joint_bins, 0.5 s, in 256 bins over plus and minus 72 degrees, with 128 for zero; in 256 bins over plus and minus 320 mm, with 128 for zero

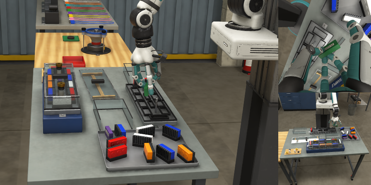R joints -21 33 115 8 39 31, 467 180 1007, -14 3 -99, 95 -28 -14, 11, tips 0 -13 146, 89 -29 145, 7 11 146, -8 11 146, -89 -29 145. Torso joints 836. Base. Camera 696 1819 1583, -11 -93 -35, -99 10 5

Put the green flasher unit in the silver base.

153 133 140 126 116 71 0 128 128 128 128 128 128 128 128 128 127 128 128 128 128 128 128 128 128 128
